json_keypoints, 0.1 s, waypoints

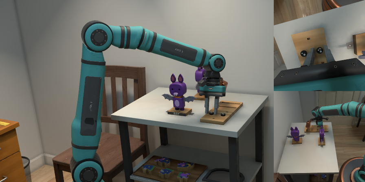R 374 -514 31, -23 5 -97, 22 98 0, 31. Camera -1239 -808 642, 89 36 -28, 35 -93 -10
{"arm": {"points": [401.3, -520.7, 147.7, 367.9, -539.3, 31.1, 379.1, -489.1, 31.2]}}

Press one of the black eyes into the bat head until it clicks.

{"arm": {"points": [400.4, -520.6, 147.2, 367.1, -539.1, 30.6, 378.7, -489.0, 30.6]}}
